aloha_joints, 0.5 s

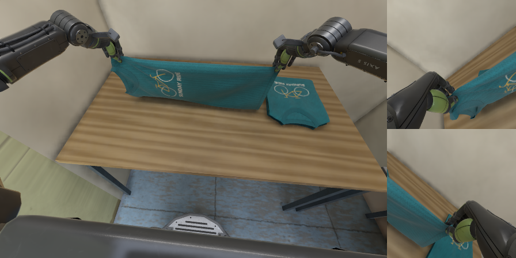R joints 100 45 -103 81 -115 47 -135, 669 -254 269, 19 0 -98, 98 7 19, 0, tips 15 39 124, 22 52 126, 2 48 124, -12 47 122, -28 49 110. L joints 91 54 -90 75 68 -47 30, 668 366 266, 20 1 -98, -98 0 -20, 0, tips 20 -43 123, 22 -58 127, 1 -51 125, -13 -47 121, -28 -49 109. Torso joints 469. Base. Head 6 54. Camera 97 8 627, 58 6 -82, 10 -100 0
[1.593, 0.947, -1.570, 1.312, 1.189, -0.814, 0.515, 0.00, 0.020, -0.043, 0.123, 0.022, -0.058, 0.127, 0.001, -0.051, 0.125, -0.013, -0.047, 0.121, -0.028, -0.049, 0.109, 1.741, 0.783, -1.790, 1.413, -2.000, 0.819, -2.357, 0.00, 0.015, 0.039, 0.124, 0.022, 0.052, 0.126, 0.002, 0.048, 0.124, -0.012, 0.047, 0.122, -0.028, 0.049, 0.110, 0.469, 0.000, 0.000, 0.000, 0.098, 0.950]

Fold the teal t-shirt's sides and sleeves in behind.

[1.494, 1.112, -1.584, 1.581, 1.014, -0.769, 0.711, 0.00, 0.021, -0.079, 0.100, 0.019, -0.027, 0.112, 0.005, -0.039, 0.118, -0.013, -0.048, 0.122, -0.028, -0.050, 0.109, 1.690, 0.908, -1.820, 1.643, -2.116, 0.830, -2.240, 0.00, 0.022, 0.081, 0.099, 0.018, 0.025, 0.112, 0.005, 0.038, 0.118, -0.012, 0.047, 0.122, -0.028, 0.049, 0.110, 0.469, 0.000, 0.000, 0.000, 0.097, 0.950]
